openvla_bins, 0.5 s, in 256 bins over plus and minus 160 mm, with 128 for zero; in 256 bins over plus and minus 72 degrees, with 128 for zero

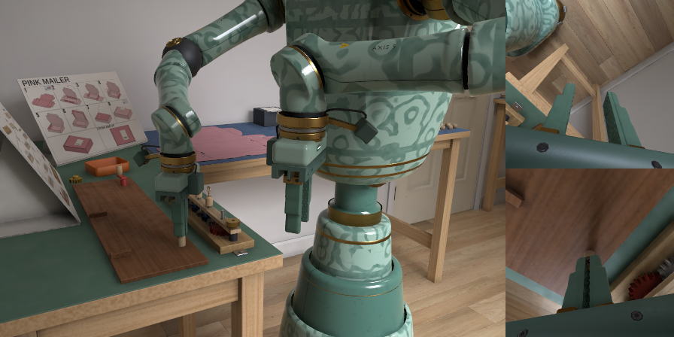R -140 117 891, -1 96 28, 22 -27 94, 3. L 64 71 658, -2 96 28, -36 26 -89, 35. Base. Camera 403, 1 -96 -28

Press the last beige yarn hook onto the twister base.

125 70 125 128 114 124 1 128 128 128 128 128 128 81 128 128 128
